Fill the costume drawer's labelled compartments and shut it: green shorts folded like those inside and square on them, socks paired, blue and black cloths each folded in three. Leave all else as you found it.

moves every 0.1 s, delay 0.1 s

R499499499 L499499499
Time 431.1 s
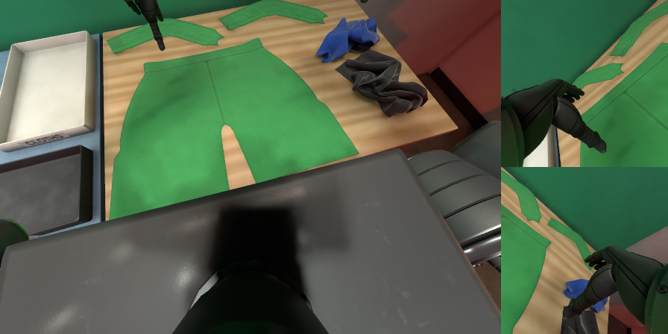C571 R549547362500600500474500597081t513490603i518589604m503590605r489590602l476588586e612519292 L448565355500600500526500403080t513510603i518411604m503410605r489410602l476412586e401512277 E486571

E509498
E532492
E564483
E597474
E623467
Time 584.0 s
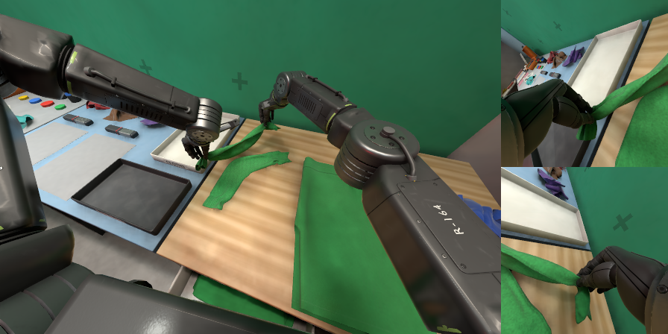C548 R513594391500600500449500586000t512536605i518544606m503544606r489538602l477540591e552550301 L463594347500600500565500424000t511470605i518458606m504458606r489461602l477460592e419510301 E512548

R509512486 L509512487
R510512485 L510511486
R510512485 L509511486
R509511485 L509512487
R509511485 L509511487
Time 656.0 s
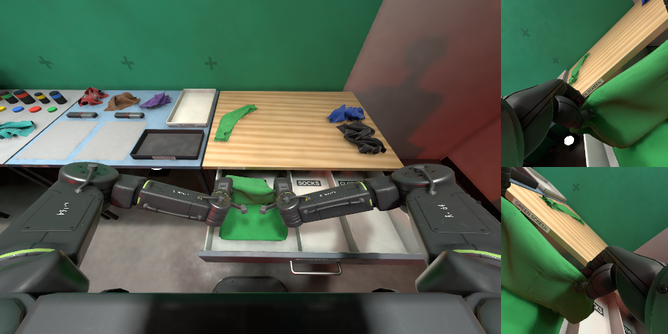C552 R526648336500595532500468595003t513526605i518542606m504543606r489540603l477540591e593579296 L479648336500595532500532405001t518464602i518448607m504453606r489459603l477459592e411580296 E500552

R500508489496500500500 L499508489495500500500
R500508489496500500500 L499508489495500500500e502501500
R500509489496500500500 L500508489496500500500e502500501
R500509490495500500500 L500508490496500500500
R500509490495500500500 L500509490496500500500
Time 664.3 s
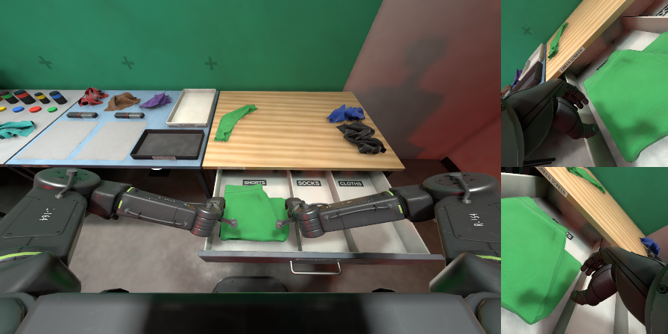C552 R538655316500600498500502600038t512514604i517565605m503565605r490565602l477567592e605575289 L472655315500600498500498400038t512486604i517435605m503435605r490435602l476434592e403578292 E500552

R529477525 L488477533e492477502
R532478526 L489478536501500500500e494477503
R533478526 L490477537
R533477526 L489477538
R533477526 L489477537
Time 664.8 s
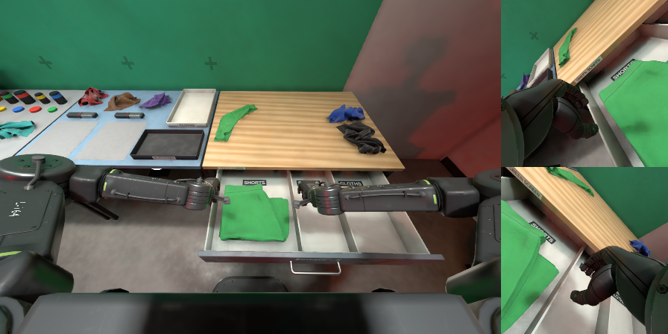C552 R549645326500600500500500600038t512514604i517565605m503565605r490565602l477567592e614564282 L467646329500600500500500400038t512486604i517435605m503435605r490435602l476434592e399568292 E500552

R533477526 L489477537
R533477526 L489477537e502482505
R533477526 L489477537e504482506
R531479525 L490479535
R521485517 L493485524
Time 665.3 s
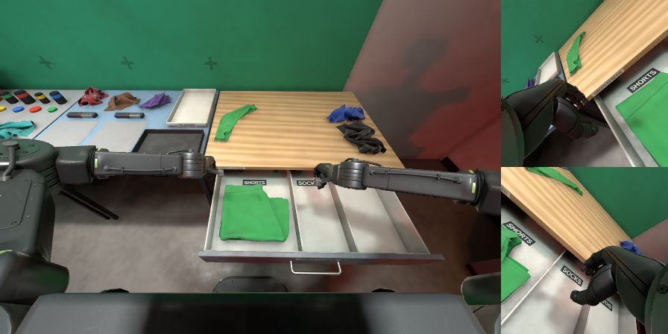C552 R566634340500600500500500600038t512514604i517565605m503565605r490565602l477567592e620556275 L461634348500600500500500400038t512486604i517435605m503435605r490435602l476434592e398559294 E500552

hold
hold
hold
hold
hold
hold
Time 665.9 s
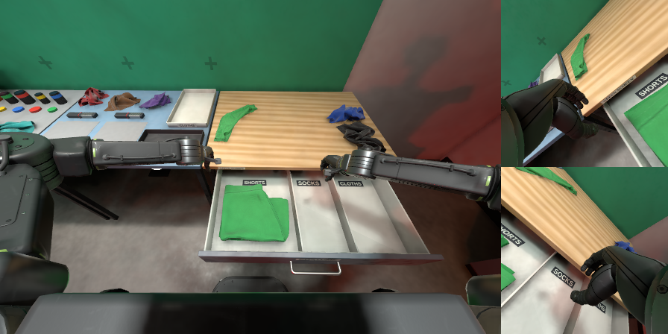C552 R571631345500600500500500600038t512514604i517565605m503565605r490565602l477567592e621554273 L459631354500600500500500400038t512486604i517435605m503435605r490435602l476434592e399557294 E500552

hold
R499500499 L499500499
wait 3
R502490501 L483493507500501500500t500506500i500494500m500494500r500494500l500493500
R504481503 L465486516t500511500i500489500m500489500r500489500l501491500
R505475504e503489497 L453481523500502500500
R505474504e502488496 L450479524500502500500e489492491
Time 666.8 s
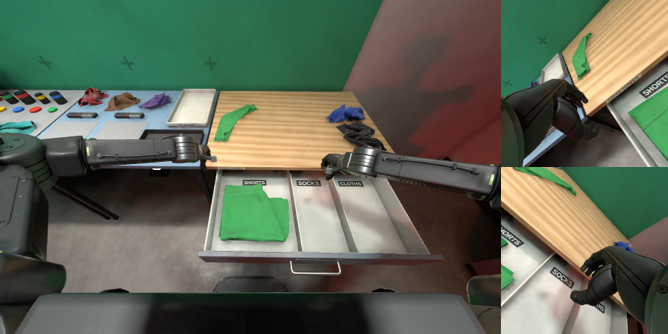C552 R572628345500600500500500600038t512514604i517565605m503565605r490565602l477567592e621553272 L454629357500600500499500400049t512491604i517430606m503430605r490429603l476427592e396556292 E500552

R505474504 L451479524500503500500l500498499e487486488
R506474504 L451479524
R506474504 L451479524501502500500
R506474504 L451480524501502500500
R506474505 L451480524501503500500
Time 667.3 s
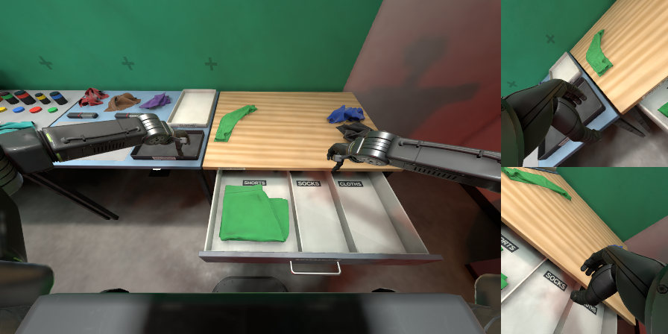C552 R575617348500600500500500600038t512514604i517565605m503565605r490565602l477567592e623549270 L432621368500600500496500400060t512497604i517425605m503424605r490424602l477423591e390551286 E500552

R506474505 L451480524500503500500
R506474505 L451480524
R506474504 L452479524501502501500
R506474504 L452479524501503501500
R506476504 L455481522
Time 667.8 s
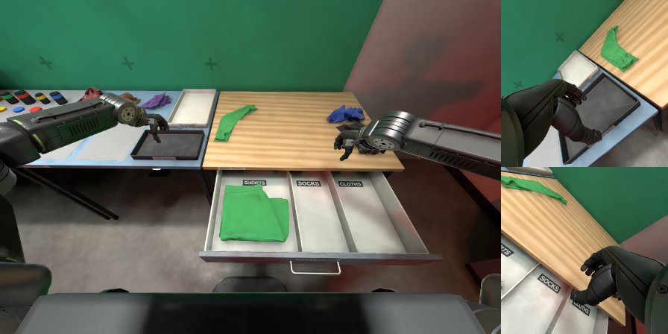C552 R577606350500600500500500600038t512514604i517565605m503565605r490565602l477567592e624546268 L409612379501600500492500400060t512497604i517425605m503424605r490424602l477423591e390550285 E500552

R504483503 L469488514500502500500
L486494506
hold
hold
hold
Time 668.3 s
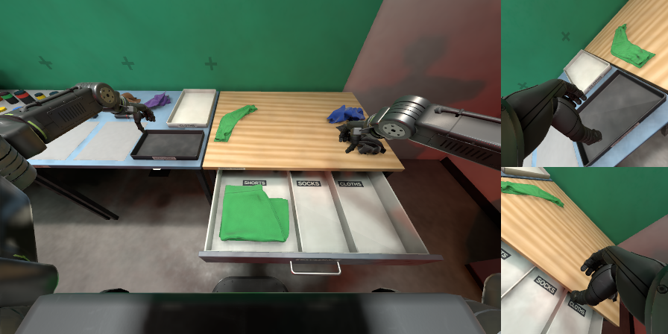C552 R579599352500600500500500600038t512514604i517565605m503565605r490565602l477567592e624545267 L397607386501600500489500401060t512497604i517425605m503424605r490424602l477423591e393552289 E500552

hold
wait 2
L501499500
hold
hold
L500499498
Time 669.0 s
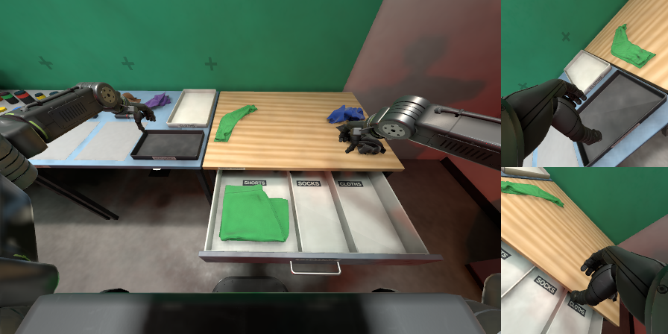C552 R579599352500600500500500600038t512514604i517565605m503565605r490565602l477567592e624545267 L397607386500600500489500401060t512497604i517425605m503424605r490424602l477423591e393552289 E500552

hold
hold
B502501497
B510502488
B521504476
B531506464
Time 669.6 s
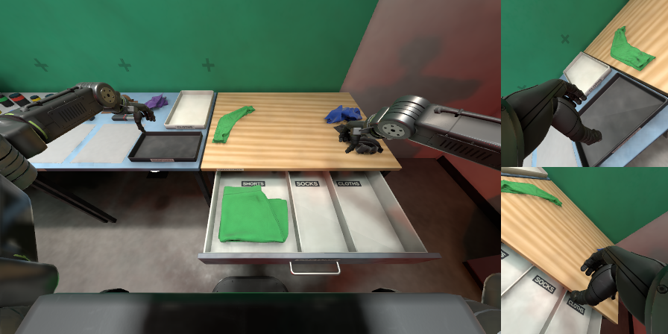C552 R579599352500600501500499600038t512514604i517565605m503565605r490565602l477567592e624545269 L397606387500600500489500401060t512497604i517425605m503424605r490424602l477423591e393552289 E500552

B539507454
B545507447
B549508442
R502499497 B550508440
B549508442
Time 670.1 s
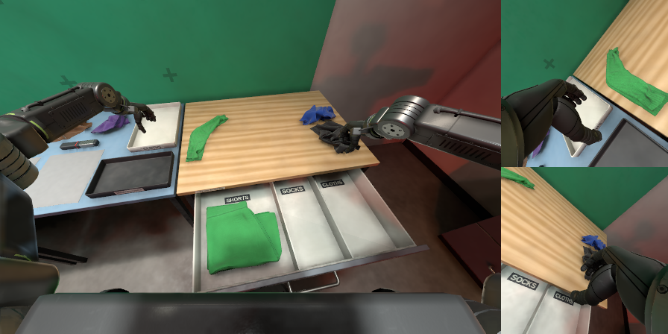C552 R579599352500600500500500600038t512514604i517565605m503565605r490565602l477567592e624545267 L397607386500600500489500401060t512497604i517425605m503424605r490424602l477423591e394552289 E500552

B545508447
B539507453
B532505462
B522504474
B511502487
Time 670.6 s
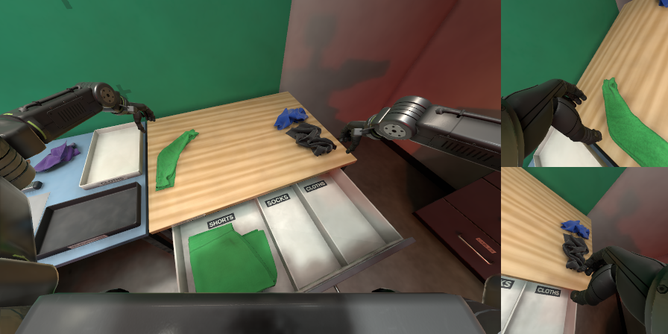C552 R579599351500600500500500600038t512514604i517565605m503565605r490565602l477567592e624545265 L397607385500600500489500401060t512497604i517425605m503424605r490424602l477423591e393551285 E500552

hold
hold
hold
hold
L501501502
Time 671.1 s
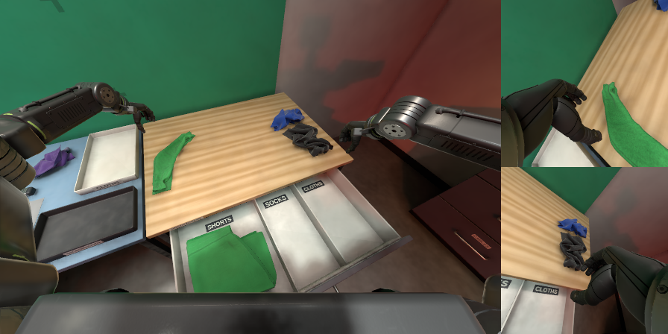C552 R579599352500600500500500600038t512514604i517565605m503565605r490565602l477567592e624545268 L397606386500600500489500401060t512497604i517425605m503424605r490424602l477423591e393552289 E500552

hold
hold
hold
hold
hold
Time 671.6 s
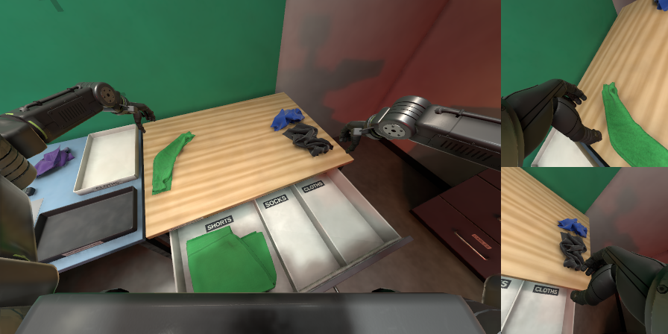C552 R579599351500600500500500600038t512514604i517565605m503565605r490565602l477567592e624545267 L397607386500600500489500401060t512497604i517425605m503424605r490424602l477423591e393552289 E500552

hold
R500502499 L500501499
R500507499e499508502 L500507498e502509502
R500515498e499516502 L500515498e502517502
R500523499e499523502 L500523498e502524502
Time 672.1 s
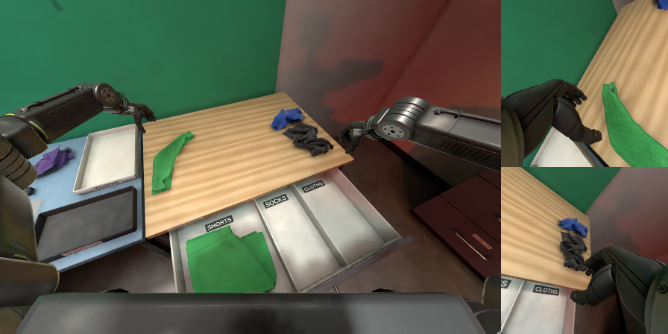C552 R579600352500600500500500600038t512514604i517565605m503565605r490565602l477567592e624544267 L397607386500600500489500401060t512497604i517425605m503424605r490424602l477423591e393551289 E500552

R500529499e499526502 L500529499e502528502
R500530499e499527502 L500530499e502529502
R500528499e499527502 L500528499e502529502
R500527499e499527502 L500527499e502528502
R500525499e499527502 L501526498e502528502
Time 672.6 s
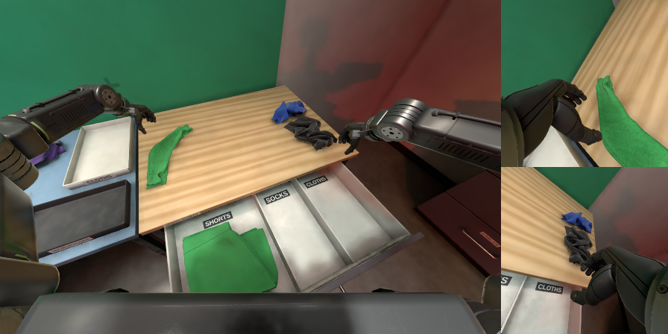C552 R579601351500600500500500600038t512514604i517565605m503565605r490565602l477567592e624544267 L397608386500600500489500401060t512497604i517425605m503424605r490424602l477423591e393551289 E500552

R500525499e499526502 L501525499e502527502
R500525499e499526501 L500524499e501527501
R500522499e500526501 L500521499e501526501
R500516499e500521500 L500515498e500522501
Re500512500 L500508498e502513501
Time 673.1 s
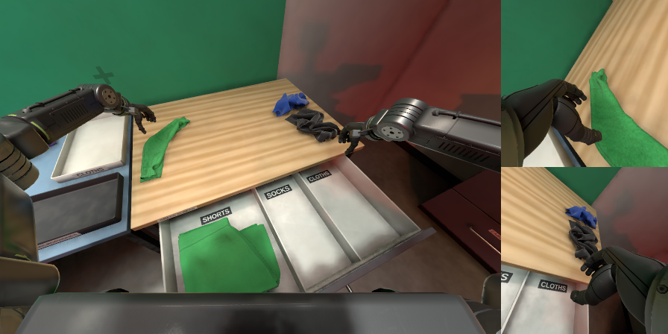C552 R579600352500600500500500600038t512514604i517565605m503565605r490565602l477567592e624544267 L397608386500600500489500401060t512497604i517425605m503424605r490424602l477423591e393551289 E500552

Le501503502
hold
hold
hold
hold
L501511498
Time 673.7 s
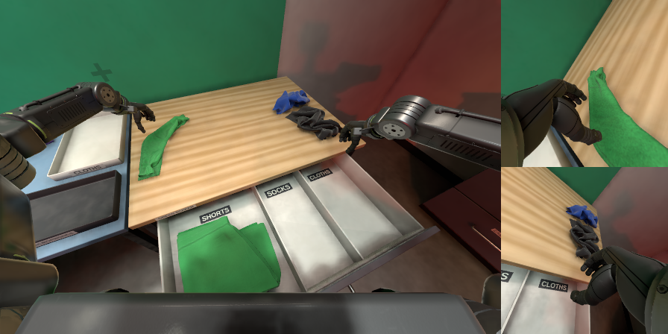C552 R579599352500600500500500600038t512514604i517565605m503565605r490565602l477567592e624545267 L397607386500600500489500401060t512497604i517425605m503424605r490424602l477423591e393551289 E500552

L502523497
L503531497
L503532497
L502525497
L501516498
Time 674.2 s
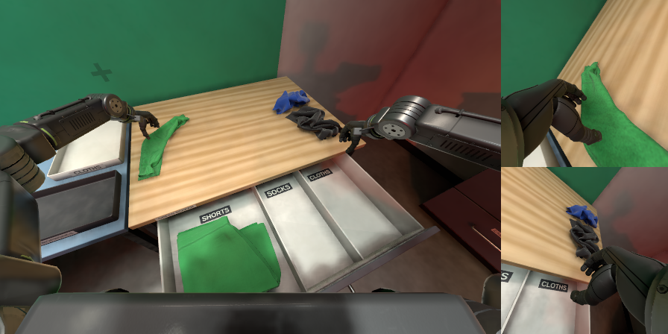C552 R579599352500600500500500600038t512514604i517565605m503565605r490565602l477567592e624545267 L398616385500600500489500401060t512497604i517425605m503424605r490424602l477423591e394556290 E500552

L500510498
L500508499
L501508499
L501508499
L500508499
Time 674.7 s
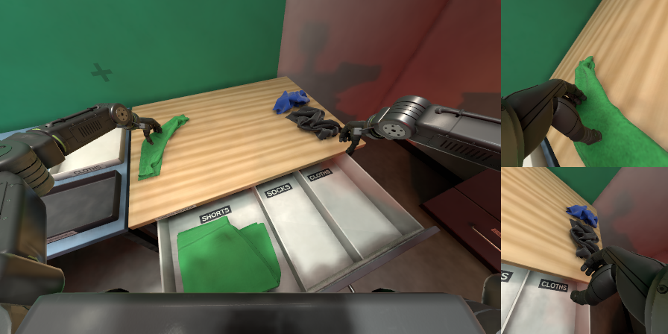C552 R579599352500600500500500600038t512514604i517565605m503565605r490565602l477567592e624545267 L398622385500600500489500401060t512497604i517425605m503424605r490424602l477423591e395559290 E500552

L500508499
L500508499
L500508499
hold
L500504498
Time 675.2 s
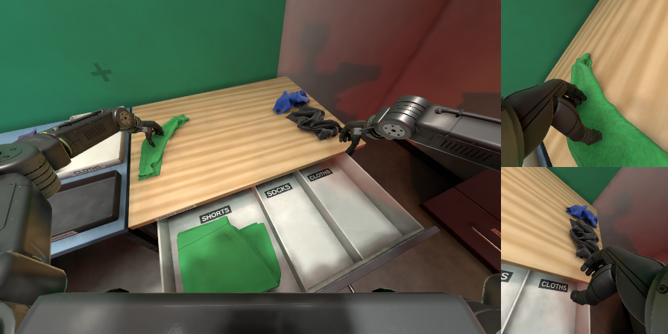C552 R579599352500600500500500600038t512514604i517565605m503565605r490565602l477567592e624545267 L398626385500600500489500401060t512498604i517425605m503425605r490424602l477423591e396561291 E500552

Lt500499501m501499501
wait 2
Lt500497500i500502500m500503501r500502500l500506501
Li500505500m500505500r500504500l500508501
Lt500497500r500504500l500507501
Lt500496500i500505500m500505500r500504500l500506500
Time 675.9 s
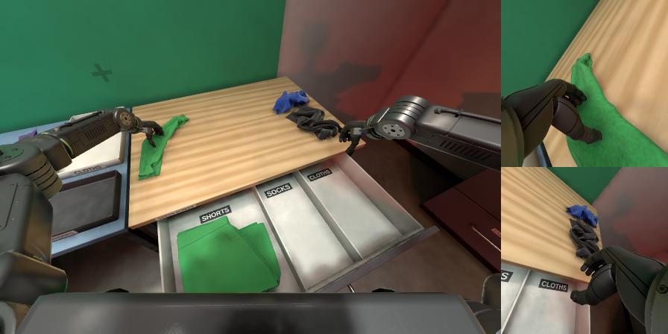C552 R579599352500600500500500600038t512514604i517565605m503565605r490565602l477567592e624545268 L398626386500600501489501401059t512497605i517425605m503425605r490425602l477426591e396561291 E500552

Li500505500m500505500r500505500l500505500
Lt501495500i500505500m500505500r500505500l500505500
Lt501495500i500505500m500505500r500505500l500505500
Li500505500m500504501r500505500l500505500
Lt500495500i500505500m500504501r500505500l500505500
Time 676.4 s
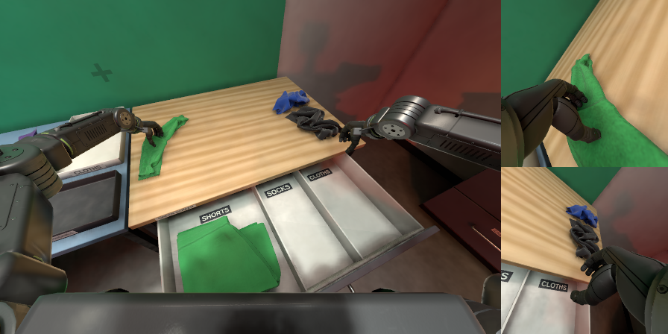C552 R579599352500600500500500600038t512514604i517565605m503565605r490565602l477567592e624545268 L398626386500600501489501401050t512495604i517431605m503432605r490433602l477437592e396561291 E500552

Lt500494500i500505500m500504500r500505500l500505500
Li500505500m500505500r500506500l500505500
Lt500494500i500505500m500505500r500506500l500505500
Lt501494500i500505500m500504500r500506500l500505500
Lt501494500i500505500m500504500r500506500l500505500
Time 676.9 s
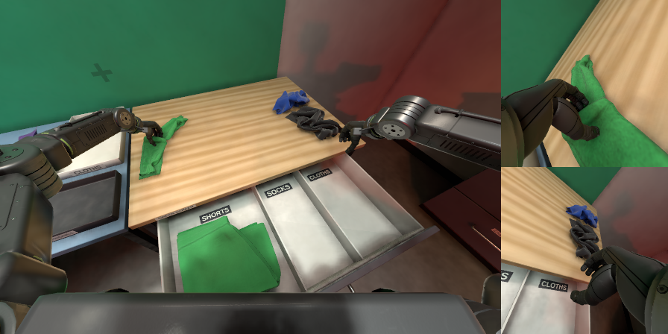C552 R579599352500600500500500600038t512514604i517565605m503565605r490565602l477567592e624545268 L398626386500600501489501401040t512490604i517437605m503438605r490441602l477445592e396561291 E500552

Lt501494500i500505500m500504501r500506500l500505500
Lt500494500i500506500m500504501r500506500l500505500
Lt500494500i500506500m501504500r500506500l500505500
Lt500494500i500506500m501505500r500506499l500505500
Lt500493500i500506500m500505500r500506499l500505500
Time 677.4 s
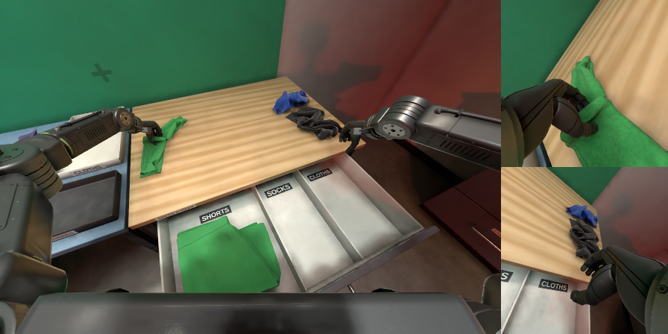C552 R579599352500600500500500600038t512514604i517565605m503565605r490565602l477567592e624545268 L398626386500600500489501401028t512484605i517444606m503444605r490450603l477453592e396561291 E500552

Lt500493500i500507500r500506500l500506500
Lt500493499i500507499m500505500
Lt500492499i500507499m500504500r500505500
Lt500493500i500507500m500504501r500506499
Lm500504500
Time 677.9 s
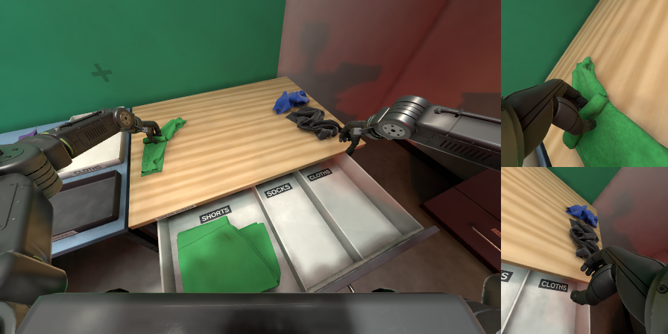C552 R579599352500600500500500600038t512514604i517565605m503565605r490565602l477567592e624545268 L398626386500600500489500401014t512478605i517451606m503451605r490457603l476459592e396561291 E500552

Lt500493500i500507499m500505500
Lt500491500i500508498m500505500
Lt501496499m500505500r500501500
Li500503499m500506500
Lt501484496i499507497m500503498
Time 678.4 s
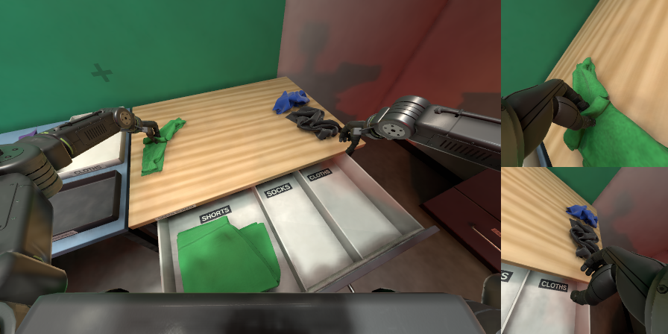C552 R579599352500600500500500600038t512514604i517565605m503565605r490565602l477567592e624545268 L398626386500600500489500401006t512476606i518458606m503457606r489461602l476460592e396561291 E500552

Lt503468489i498514494m501506496
Lt506456478i497521489m501509494
Lt507454473i497523487m501511493
hold
hold
hold
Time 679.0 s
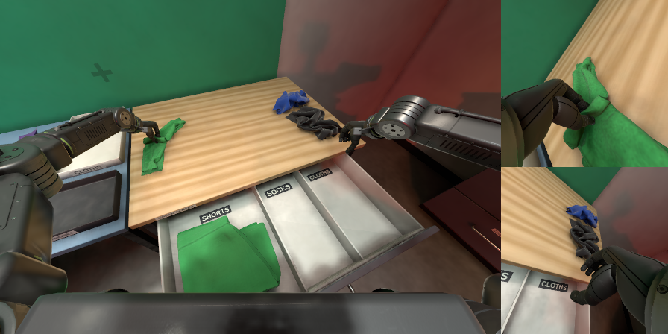C552 R579599352500600500500500600038t512514604i517565605m503565605r490565602l477567592e624545268 L398626386500600500489500401002t512472605i518457606m506457605r489460603l476460592e396561292 E500552

Lr502507496
hold
hold
Lr501505497
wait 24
L500499499
L500494499
L500490499
L499486498
L500484498
